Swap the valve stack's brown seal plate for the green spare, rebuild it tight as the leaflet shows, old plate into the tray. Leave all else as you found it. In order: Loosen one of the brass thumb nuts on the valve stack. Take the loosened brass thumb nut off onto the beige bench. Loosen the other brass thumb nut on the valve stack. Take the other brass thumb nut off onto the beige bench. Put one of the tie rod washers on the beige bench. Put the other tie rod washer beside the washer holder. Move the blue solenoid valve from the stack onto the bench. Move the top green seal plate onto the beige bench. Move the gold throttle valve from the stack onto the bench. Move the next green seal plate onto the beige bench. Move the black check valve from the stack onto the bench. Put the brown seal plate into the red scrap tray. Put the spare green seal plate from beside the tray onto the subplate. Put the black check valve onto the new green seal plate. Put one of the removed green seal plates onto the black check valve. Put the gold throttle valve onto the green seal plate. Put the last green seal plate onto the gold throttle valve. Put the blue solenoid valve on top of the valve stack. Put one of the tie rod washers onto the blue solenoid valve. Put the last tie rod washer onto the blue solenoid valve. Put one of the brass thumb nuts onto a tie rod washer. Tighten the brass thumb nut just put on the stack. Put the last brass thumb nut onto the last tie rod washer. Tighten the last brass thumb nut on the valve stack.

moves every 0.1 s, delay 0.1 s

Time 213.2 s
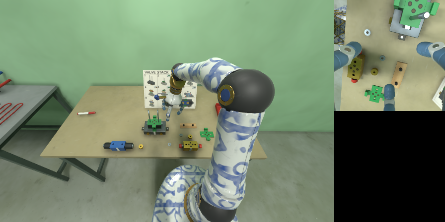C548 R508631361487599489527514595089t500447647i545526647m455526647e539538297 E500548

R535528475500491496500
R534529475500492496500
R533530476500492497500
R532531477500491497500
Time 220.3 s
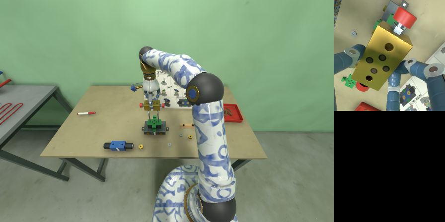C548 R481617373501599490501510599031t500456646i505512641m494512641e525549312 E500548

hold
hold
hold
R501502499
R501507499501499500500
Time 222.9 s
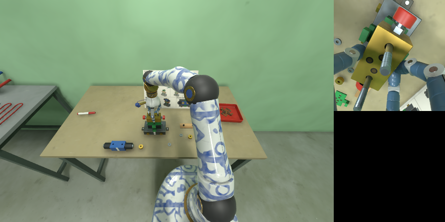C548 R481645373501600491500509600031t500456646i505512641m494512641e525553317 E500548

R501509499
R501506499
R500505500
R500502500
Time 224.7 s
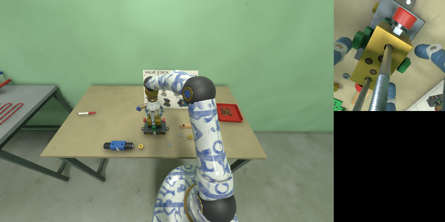C548 R481652373500600491500509600092t500436647i542526647m458526646e524555319 E500548

Rt500504500i503500500m497500500
Rt500505500
Rt500505500
Rt500505500
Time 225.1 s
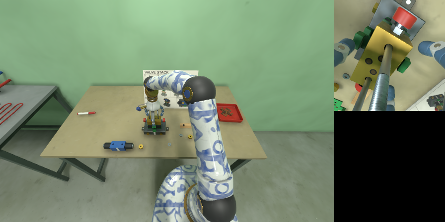C548 R481652373500600491500509600094t500441647i546526647m454526646e524555319 E500548

Rt500504500
R501495500t500503500
R501487500e505497497
R500476500
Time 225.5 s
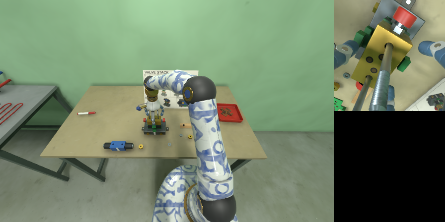C548 R481650373500600491500509600091t500446647i546527647m454526646e524555319 E500548

R500464500
R500457499
R500455499
R500455500
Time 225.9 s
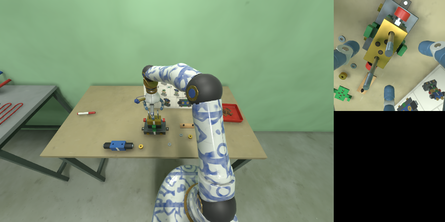C548 R481635373500600492500508600091t500446647i546527647m454526646e526551315 E500548

R499455500
R508464499500501500500t500505500i496497499m505497500
R524480498500503501500t500511500i491495499m510494500
R539497498499505501500t500512500i490494500m511494500
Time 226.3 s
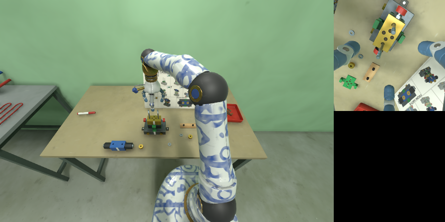C548 R484618373500600492501508600086t500448647i544525647m456525646e527547311 E500548

R547511498499506501500t500512500i489494500m511494500
R549520499499507502500t500512500i490494500m510494500
R550523498499507502500t500512500i490494500m510494500
R550523498499506501500t500512500i490494500m510494500
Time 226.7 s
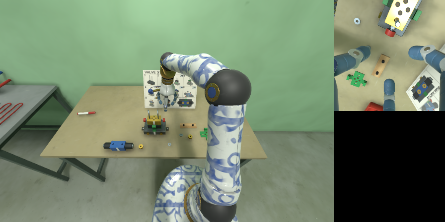C548 R503623372496600491510509599057t500464647i532518646m469518646e535542305 E500548

R549524498499506501500t500505500i496498500m504498500
R549525498500507501500t500508498i490494497m510494497e521499498
R548525498500507501500t500502500i498499500m502499500
R548526498499506501500t500503500i497498500m503498500
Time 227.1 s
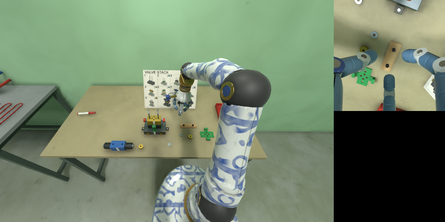C548 R524634371493599491520510597036t500474646i523513645m478513645e544541303 E500548

R547527498499506502500t500507498i492495497m508495497
R547528498499507502500t500519492i477487488m523487488
R547528498499507501500t500502500i498499500m502499500
R546529498499507501500t500494503i506504504m493504504
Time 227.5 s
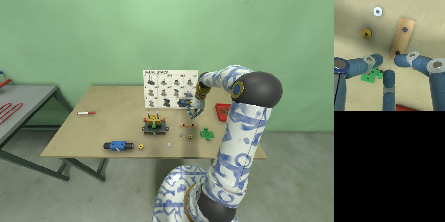C548 R545646370489599490529513595008t500486642i510506640m491505640e552543305 E500548

R546529498500507501500
R545530498500506501500i507504503m492505503
R542531498499506501500
R534528498499505501500
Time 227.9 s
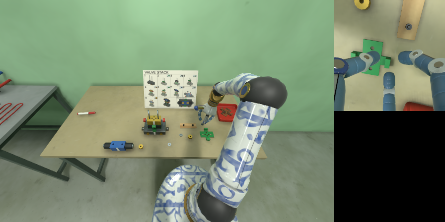C548 R564659369485598490537515592031t500476647i520512646m480512646e562549309 E500548

R523521498500504500500
R512512499
R504504500500501500500
hold
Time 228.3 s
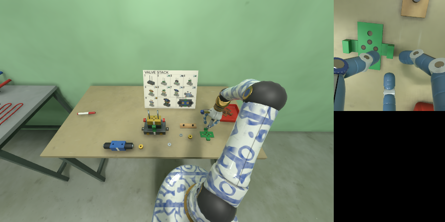C548 R572667368484598490542516589033t500476647i521512646m479512646e568555312 E500548

R500500500
hold
R500503499
R499509499500499499500
R498515498
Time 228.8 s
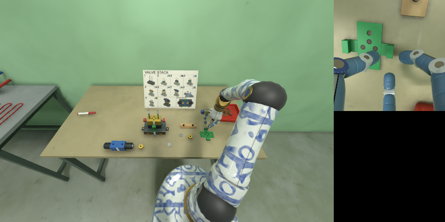C548 R573668368484598490542516589033t500476647i521512646m479512646e569555313 E500548

R498519499
R500517499
R500513499
R500507500
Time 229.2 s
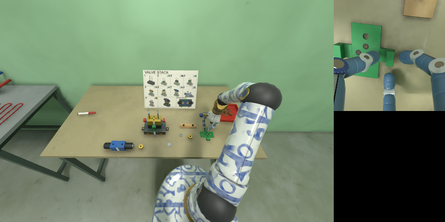C548 R572675367485598489541516590033t500476647i521512647m479512646e569558315 E500548

hold
hold
Rt500503500i498499500m502499500
Rt500506500i496498500m504498500
hold
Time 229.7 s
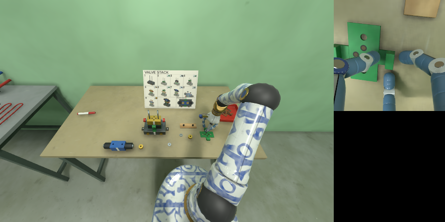C548 R572677368485598490541516590031t500477647i520512647m479512646e570559316 E500548

Rt500506500i496498500m504498500
Rt500506500i496497500m504498500
R500500500t500505500i496497500m504498500
Rt500506500i496497500m504498500
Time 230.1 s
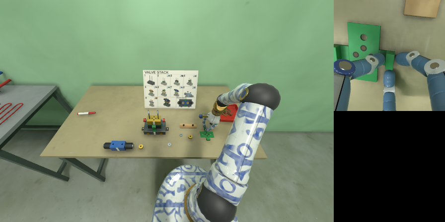C548 R572677368485598490541516590019t500485647i516509647m484509646e570559316 E500548

Rt500506500i495498500m504498500
Rt500500499i500500499m504498500
Ri500500499m504498500
Rt500505498i496497498m502498499
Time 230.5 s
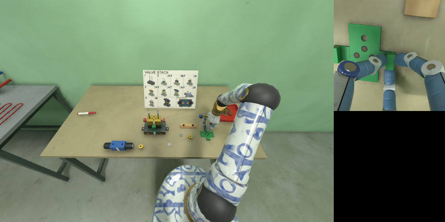C548 R572677368485598490541516590014t500487647i514509647m488507647e570559316 E500548

Rt500511496i489493495m507496496
Rt500514495i486491493m509494494
Rt500512495
hold
Rt500510495i488490493
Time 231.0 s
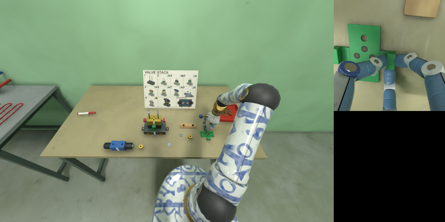C548 R572677368485598490541516590009t500489647i512509647m490507646e570559316 E500548

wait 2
R500496500
R499490500
R498481500
R494473500
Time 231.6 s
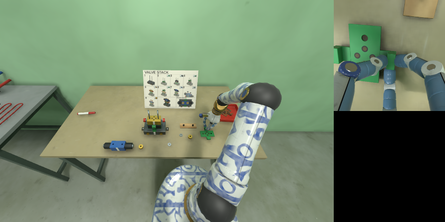C548 R572674367485598490541516590009t500489647i512509647m490507646e569558315 E500548

R485465501
R475459503i489489494
R468458504t500511495i488489493m509494494
R464461505t500512494i486488492m511493493e483485488
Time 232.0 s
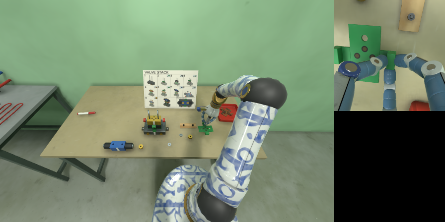C548 R564658368485598490541515590009t500489647i513509647m490507646e564551310 E500548

R461464505499501500500t500514493i485487490m512492492
R459467505t500515492i484487489m513492492
R457469505m512492492
R456470505
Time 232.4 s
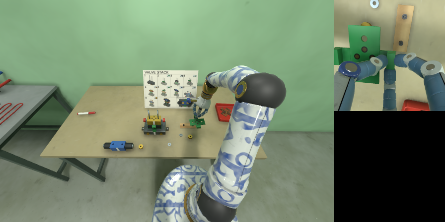C548 R547643371486598490542516589009t500489647i512508647m490506645e555544305 E500548

R455472505500501501500
R454474506
R453475506
R452477506
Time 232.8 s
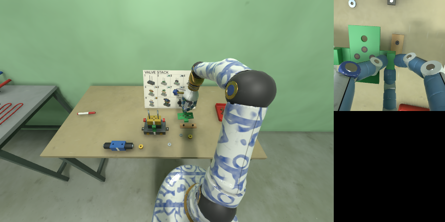C548 R527631373485598490543515589009t500489647i512508647m490506645e547542304 E500548

R451479506
R451481506
R450484506499501500500t501514492i485486489
R450487505
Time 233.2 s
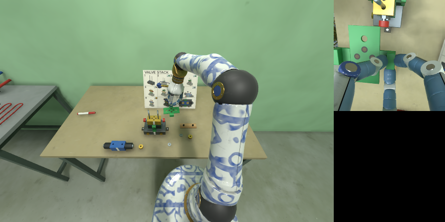C548 R506622376486598490543516589009t500489647i512508647m491506645e540543306 E500548

R450494506
R454500505
R466505504
R479508502
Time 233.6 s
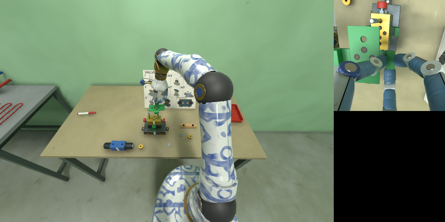C548 R486620378486598489544516588009t500489647i513508647m491506645e531548312 E500548

R491506501
Rt501515492m511492493
hold
hold
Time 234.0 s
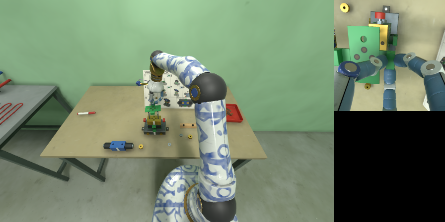C548 R482623379486598489544516588009t500489647i513508647m491506645e528550314 E500548

R501504500500503504500
R502509500500506508500
R503509500
R501507500500501503500t501515492m510492493
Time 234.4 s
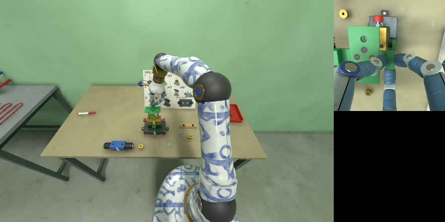C548 R482625379479597490547519586009t500489647i513508647m491506645e530549313 E500548

R500507500
R500506500
R500503500e503502503
hold
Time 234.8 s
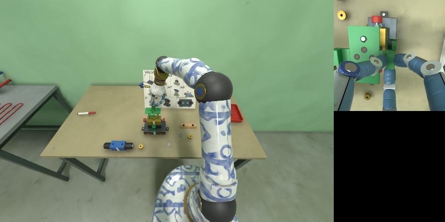C548 R482628379477597490547520586009t500489647i513508647m491506645e531549314 E500548

Rt501515492i485486489m509492494
hold
R500501500
R500507500
R500513500
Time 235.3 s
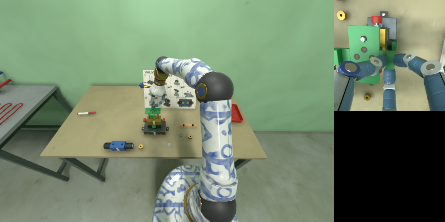C548 R482628379477597490547520586009t500489647i513508647m490506645e532549314 E500548

R500519500t501515492
R501522500t501515492
R501523500t501515492m509493495
R500522500t501515492
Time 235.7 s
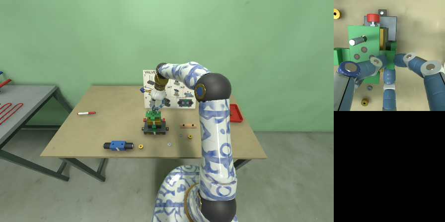C548 R483637379477597490547520586009t500489647i513508647m490506645e532551316 E500548

R500517500t501515492
R500511500t501515492
R501508500t501515492
R500507500t501515492
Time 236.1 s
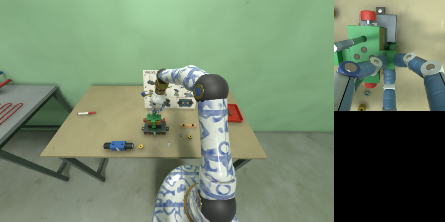C548 R482644379477597490547520586009t500489647i512508647m490506646e532553318 E500548

Rt501515492
Rt501515492
Rt501515492m508493494
Rt502515492
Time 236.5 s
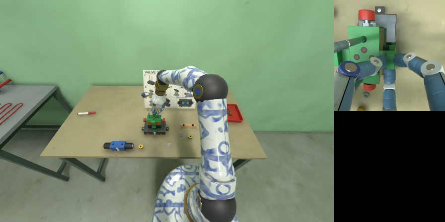C548 R483645379477597490547520586009t500489647i513508647m490506645e532553319 E500548

Rt501511494i488489492m506495496
Rt500504498i496496498m502498499
Rt500499500i501500500m500500501
Rt500499500i501501500m499501500
Rt500498500i501501500m498501500
Rt500498499i502501499
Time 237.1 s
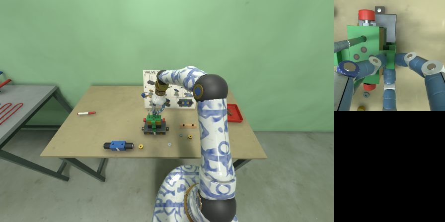C548 R483645379477597490547520586012t500487647i514509647m489507646e532553319 E500548

Rt500493499i505502499m494503500
Rt500490499i507503499m493504500
Rt500493500i505502500m494503501
Ri501501500
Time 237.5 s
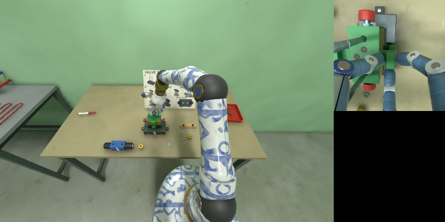C548 R482645379477597490547520586022t500481646i518510646m485509646e532553319 E500548

hold
hold
R500492500m499500500
R500482500
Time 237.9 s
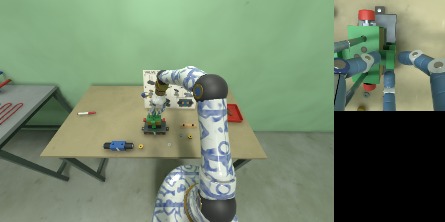C548 R483645379477597490547520586028t500478647i519511646m482511647e532553319 E500548

R500470499
R500461500
R500456500
R499456499
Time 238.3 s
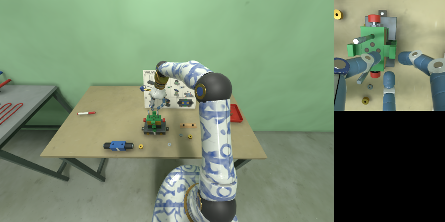C548 R482631379477597491547519586028t500478647i519511646m481511647e532550315 E500548

R494459495500499499500
R487466490500497498500t500497500i503501500m497502500
R474482482502494498500t500492500i508504500m492505500
R462498474503492497500t500486500i512507500m488507500
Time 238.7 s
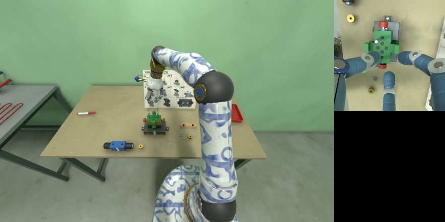C548 R478615376479597491545518588031t500476647i520512646m480511646e530547311 E500548

R457508469503492497500t500483500i515509500m485509500
R457513470503492497500t500482500i516509500m484509500
R458517471503491497500t500482500i517509500m483510500
R459520471503491497500t500485500i515508500m486508500
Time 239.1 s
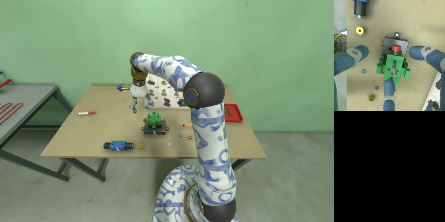C548 R460619364485599493534512593069t500457647i536521646m464521647e522545306 E500548

R460523471503492497500m490506500e480506500
R462525473503492497500i505503500
R463529475502491497500
R465532475502491497500
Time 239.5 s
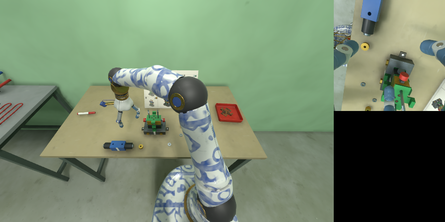C548 R443629352491599496522506597095t500445647i548527646m452528647e513547306 E500548

R468536477503492497500
R472539479503492497500
R476542483502491497500
R481542487502492497500
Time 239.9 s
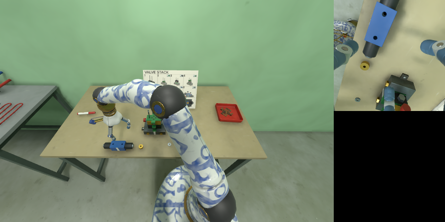C548 R430646343497600498510502600095t500445647i548528646m452528647e501554307 E500548

R488533492502494498500
R493521495501496499500
R498510498
hold
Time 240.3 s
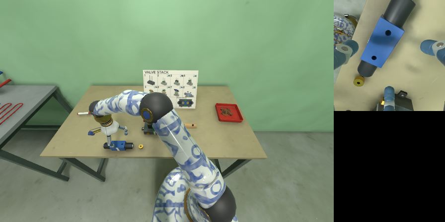C548 R426658339500600499502501600096t500445647i548528646m452528647e493562309 E500548

hold
R500499500
R500501500
R500506500
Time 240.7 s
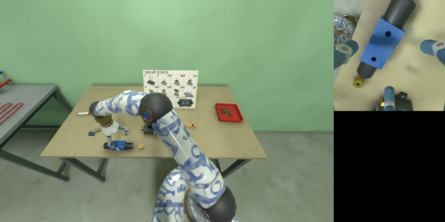C548 R426659339500600500502500600096t500445647i548528646m452528647e493562309 E500548

R500512500501499500500
R500517500
R500519500
R500519500
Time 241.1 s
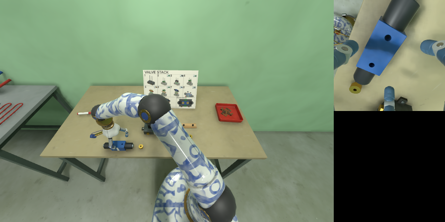C548 R426665339500600500501500600096t500445647i548528646m451528647e492564309 E500548

R500517500
R500514500
R500509500
R500505500
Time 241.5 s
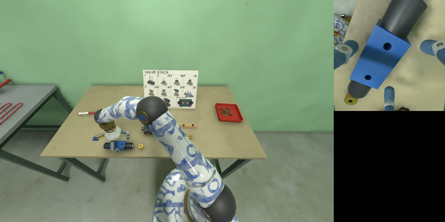C548 R425671339500600500501500600096t500445647i548528646m451528647e490567311 E500548

hold
hold
Rt500503500i497499500m502499500
Rt500508500i492496500m507496500
Rt500512500i489494500m510494500
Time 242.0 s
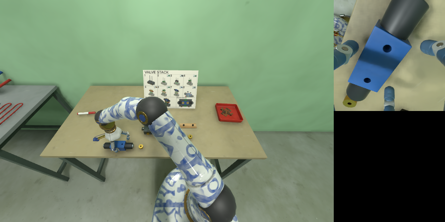C548 R425672339500600500501500600094t500446647i547527646m452528647e489568311 E500548

Rt500510500i490494500m510494500
Rt500503500i490494500m510494500
Rt500498500i490494500m510494500
Ri490494500m511494500
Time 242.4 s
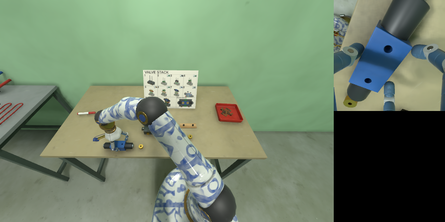C548 R425672339500600500501500600071t500453647i535521647m464521647e489568311 E500548

Ri490494500m511494500
Ri490494500m511494500
Ri490494500m511494500
Rt500507499i495497498m506497498
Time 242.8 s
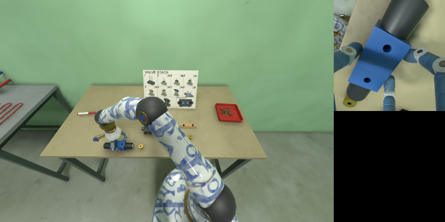C548 R425672339500600500501500600054t500451647i524514647m476514647e489568311 E500548

Rt500523495i480489489m520488489
Rt500539488i466481474m533480474
Rt500547480i461476463m539476463
Rt500546479i473477473m528477472
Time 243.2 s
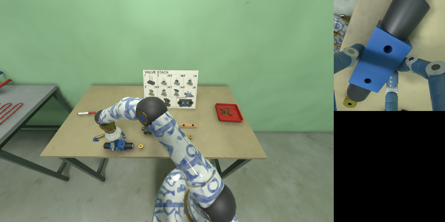C548 R425672339500600500501500600030t500455646i506510639m494510640e489568311 E500548

Rt500549477i478476477m524476475
Rt500547479i474477473m527477472
hold
Ri474477472m527477471
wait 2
R501494500
